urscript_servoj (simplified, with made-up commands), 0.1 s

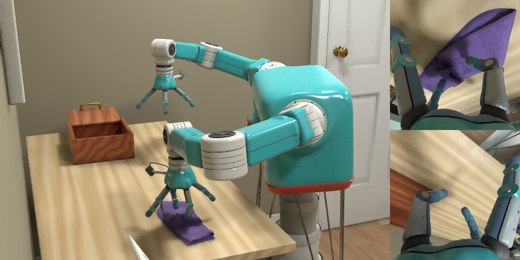R joints 86 66 -57 108 102 -102 -33, 440 -252 190, 0 0 -100, -9 100 0, 41, tips 0 -27 123, 96 0 108, 0 27 123, -96 0 108. L joints 73 72 -71 129 -92 83 11, 363 258 42, -1 0 -100, 47 -88 -1, 56, tips 0 35 123, 96 0 109, 0 -35 124, -96 0 108. Torso joints 337. Base. Camera 281 1579 680, 3 -95 -30, -100 -2 -2
right: servoj([1.5060, 1.1590, -1.0028, 1.8866, 1.7856, -1.7812, -0.5733])
right: rq_move(173)
right: set_thumb([0.000, -0.027, 0.123])
right: set_index([0.096, 0.000, 0.108])
right: set_middle([0.000, 0.027, 0.123])
right: set_ring([-0.096, 0.000, 0.108])
left: servoj([1.2788, 1.2621, -1.2356, 2.2579, -1.6129, 1.4423, 0.1872])
left: rq_move(141)
left: set_thumb([0.000, 0.035, 0.123])
left: set_index([0.096, 0.000, 0.109])
left: set_middle([0.000, -0.035, 0.124])
left: set_ring([-0.096, 0.000, 0.108])
set_torso([0.337])
set_base([0.000, 0.000, 0.0000])

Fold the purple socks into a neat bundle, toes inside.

right: set_thumb([0.000, -0.028, 0.123])
right: set_middle([0.000, 0.028, 0.123])
left: servoj([1.2530, 1.3290, -1.2287, 2.2936, -1.6099, 1.4258, 0.1550])
left: rq_move(142)
set_base([0.000, 0.000, 0.0001])
